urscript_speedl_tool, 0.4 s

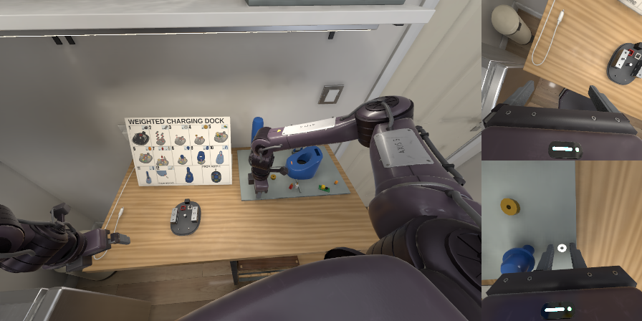R 75 651 403, 0 100 0, 8 0 -100, 31. L -388 538 142, -10 97 22, 92 0 40, 110. Base. Camera 673, 0 75 67, 100 0 0

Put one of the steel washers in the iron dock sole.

speedl(in_tool([0.000, 0.001, 0.000, 0.00, -0.01, 0.00]), a=5) # right
rq_move(229) # right
speedl(in_tool([0.000, 0.000, 0.000, 0.00, 0.00, 0.00]), a=5) # left
rq_move(0) # left
set_base([0.000, 0.000, 0.000])
